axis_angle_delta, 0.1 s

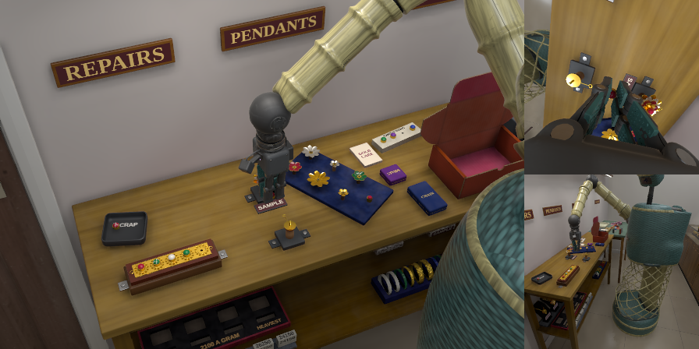R 637 -22 100, -1 -1 -100, 93 -38 -1, 11. Base. Camera -14 701 1095, 49 -52 -70, -73 -68 -1

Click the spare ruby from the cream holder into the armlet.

position: 0.9 5.3 0.0; rotation: 0.32 -0.51 -0.80 1.0; gripper: 0.0
base: 0.0 0.0 0.0
